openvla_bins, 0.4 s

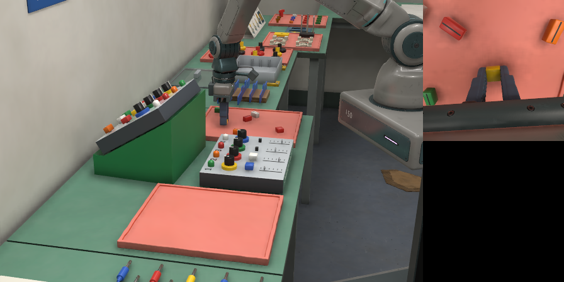R 38 -64 1815, 1 93 37, -17 37 -91, 19. Base. Camera 1420, 0 -93 -37

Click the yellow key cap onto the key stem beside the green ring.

141 121 76 128 130 129 0 128 128 128
